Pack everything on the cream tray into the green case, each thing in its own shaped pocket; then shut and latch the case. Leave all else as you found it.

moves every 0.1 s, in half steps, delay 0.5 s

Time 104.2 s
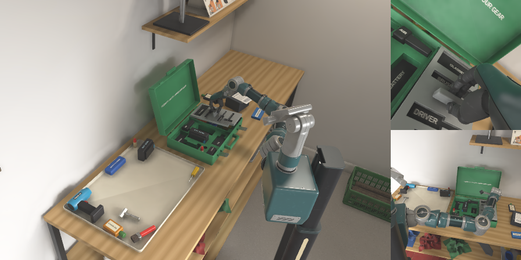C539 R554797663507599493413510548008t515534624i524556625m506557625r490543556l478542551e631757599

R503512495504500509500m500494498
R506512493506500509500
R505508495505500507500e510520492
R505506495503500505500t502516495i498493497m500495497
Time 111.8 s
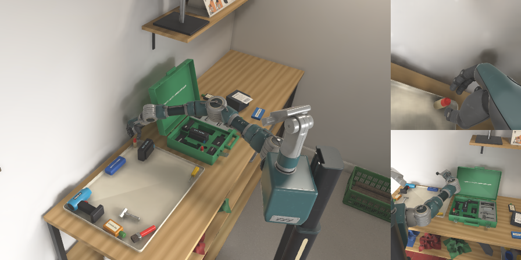C539 R445805604500600500424500565032t515523624i524570625m507571625r490541566l478539560e547739583

Rt500504500i500496500m500495500
Rt500504500i500496500m500495500
Rt500504500i500496500m500495500
Rt500504500i500496500m500495500
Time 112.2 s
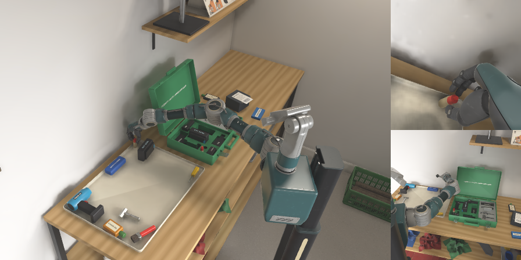C539 R445811603500600500424500565023t515529624i524566625m507566625r490541566l478539560e546742583

Rt500499500i500495500m500499500
Rt500503499i499499500m500498499
Rt501509497i499498499m499496498r500500499l501501499
Rt501514495i499497498m499495497r500500497l501501497
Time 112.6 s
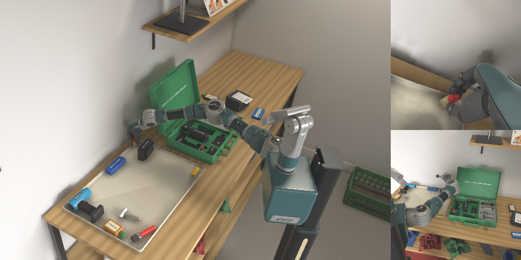C539 R445811604500600500424500565012t515533624i524561625m507560626r490541566l478539560e546742583

R503496496t501510497m500496498
R503490496m500496498r500500497l501500497
R503476496i499494498r500500497l501500498
R505446497t500508498l500500498e502476502
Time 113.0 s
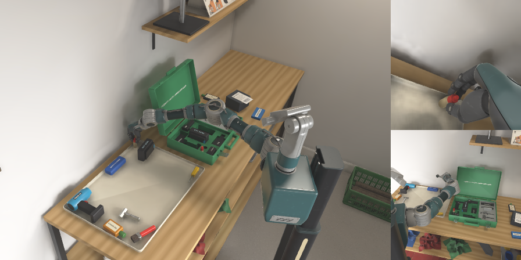C539 R445811604500600500424500565011t515533625i524559626m507558626r490541566l478539560e546742583

R507416495i499495499r500500497l500500498e507464506
R519400488500498500500e523456515
R539406479500496500500r500501497l500501498e541460529
R573432464500496500500e568466547
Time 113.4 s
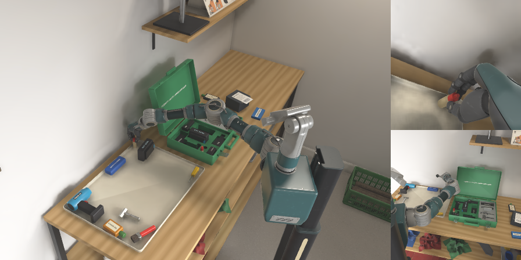C539 R445810603500600500424500565008t516535624i524560625m506557625r490540562l479540556e546742583

R602464449500494500500t500510497i499494498m500495498r500501498l500501498e590482557
R620486441500490500500t500511497i499493498r500501498e603496558
R627492440498488498500t500512496l500501499e602506549
R630494443498486498500m500494497r500501499l500501499
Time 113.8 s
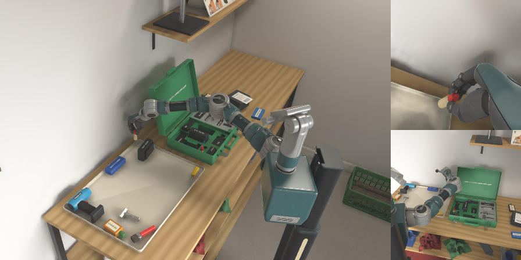C539 R447794602500600500424500565008t515535624i524560626m506557625r490540559l479540554e549735585

R633494450498484498500t501512496r499501499
R637490459498482500500i498493497
R639490469498478498500
R641490482498474498500
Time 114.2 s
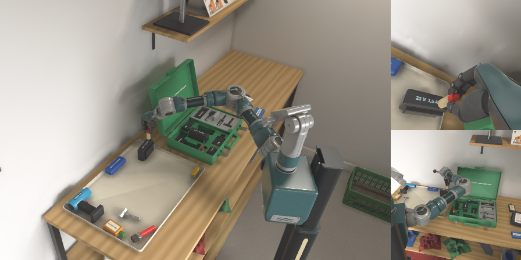C539 R468786593499600501421499561008t515536624i524560625m506557625r490542557l478541552e567730596

R640494492498472498500
R642496507498470498500e650592476
R639496518498468498500
R625502536498462500500
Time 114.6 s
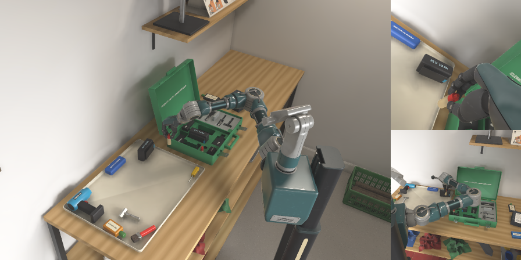C539 R495784583499600500414499551008t515536624i524559625m507557625r490543556l478542551e590736604

R608508553498456498500e612572441
R562516564498454500500e561544461
R519522565498458500500e517518487
R490524549500470498500
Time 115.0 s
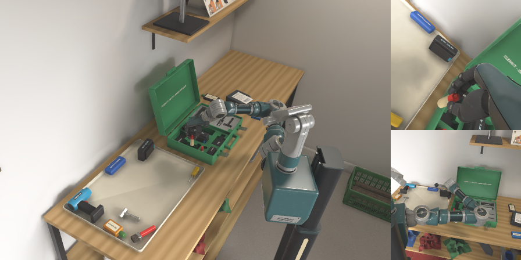C539 R524783583499600499406500533008t515536624i524560625m507557625r489543556l478542551e620751603

R484520527500484498500
R490512510
R498504502502498500500
hold
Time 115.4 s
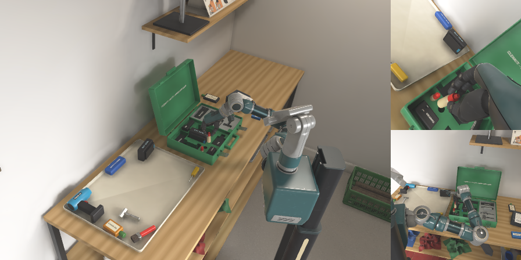C539 R541785594499600498400499504008t515536624i524560625m507557625r489543556l478542551e642766593

hold
R500498498
hold
R498498498
